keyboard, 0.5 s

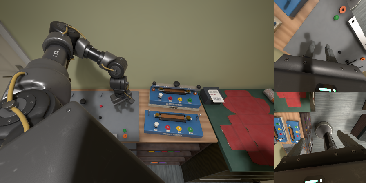R 427 228 -16, 0 100 0, 23 0 -97, 110. L -89 619 419, 0 100 -1, -84 0 -54, 34. Head 40 49. Camera 1594, 0 75 66, 100 0 0

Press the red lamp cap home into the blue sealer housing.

L> a71 f19 w33 q21
